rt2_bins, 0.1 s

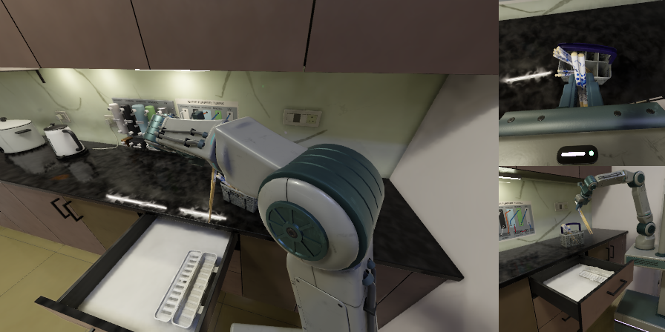R 507 304 1176, 67 -30 -68, -32 -94 11, 12. Base. Camera 12 156 1469, 84 6 -54, 7 -100 0

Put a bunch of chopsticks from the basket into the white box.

0 119 132 113 132 142 129 235 128 128 128
